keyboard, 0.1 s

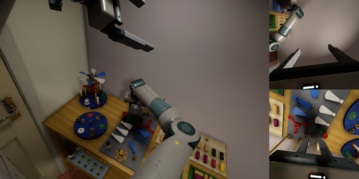R 86 697 632, 5 97 23, -98 0 21, 42. L 38 106 415, 69 44 58, -24 -61 75, 128. Base. Camera 1610, 8 63 77, 99 -12 0

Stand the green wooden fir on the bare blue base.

R> a8 s3 i1 q3
